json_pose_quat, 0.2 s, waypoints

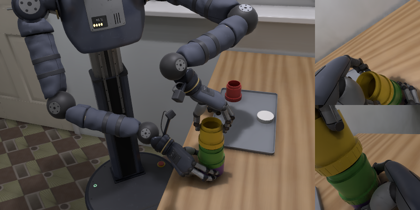R 537 176 22, 13 84 -53, 99 -15 1, 74, tips 15 2 125, 24 90 126, 6 91 125, -10 43 56, -22 42 51. L 538 183 177, 0 0 -100, -45 -89 0, 60, tips 15 -7 125, 23 -82 125, 6 -82 126, -10 -43 56, -22 -42 51. Base. Camera 1180 -167 792, -78 23 -59, 34 94 -8
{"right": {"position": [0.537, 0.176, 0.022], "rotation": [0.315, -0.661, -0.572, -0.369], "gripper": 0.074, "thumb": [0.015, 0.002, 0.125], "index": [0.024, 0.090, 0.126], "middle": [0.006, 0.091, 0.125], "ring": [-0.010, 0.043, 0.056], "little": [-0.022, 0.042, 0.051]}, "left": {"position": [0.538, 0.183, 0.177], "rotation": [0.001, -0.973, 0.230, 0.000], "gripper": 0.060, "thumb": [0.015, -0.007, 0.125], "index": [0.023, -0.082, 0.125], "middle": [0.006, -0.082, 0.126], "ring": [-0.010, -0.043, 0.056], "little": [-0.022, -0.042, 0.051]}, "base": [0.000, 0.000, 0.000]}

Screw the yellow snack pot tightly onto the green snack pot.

{"right": {"rotation": [0.316, -0.661, -0.572, -0.368], "gripper": 0.060, "thumb": [0.017, 0.032, 0.123], "index": [0.023, 0.075, 0.126], "middle": [0.006, 0.076, 0.123], "little": [-0.021, 0.041, 0.052]}, "left": {"position": [0.538, 0.184, 0.168], "rotation": [0.000, -0.972, 0.234, 0.001], "gripper": 0.045, "thumb": [0.017, -0.040, 0.120], "index": [0.022, -0.067, 0.123], "middle": [0.006, -0.065, 0.122], "ring": [-0.010, -0.043, 0.055], "little": [-0.021, -0.042, 0.051]}}
